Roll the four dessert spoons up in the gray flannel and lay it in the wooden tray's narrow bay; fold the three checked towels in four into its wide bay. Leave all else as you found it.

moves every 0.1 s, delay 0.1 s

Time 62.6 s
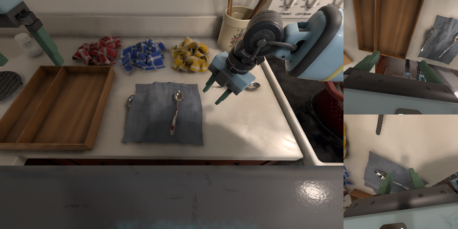C557 R531595332475597502561517423046e612542292 L422552318499600499600501501110e369531275 E500557

R514499512496515494504
R514501515497515494500
R515503517497515494500
R516505519497515495500
R515507521498515495500e493496505
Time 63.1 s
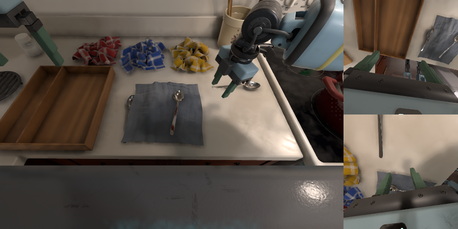C557 R539596339486599501540507408050e610541293 L422552318499600499600501501110e369531276 E500557

R515509523499515494500
R516509524499516495503
R516509523499516495500
R516510522499515495500
R512516518499512496500
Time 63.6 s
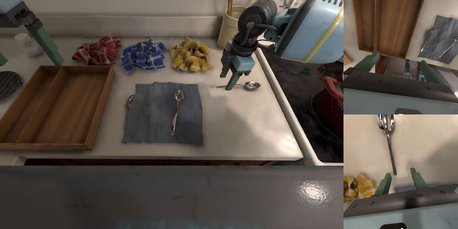C557 R548601352496600501511501401053e605540296 L422552318499600499600501501110e369531275 E500557

R509522513500509497500
R505524507500504498500
R502521502
R499512500
hold
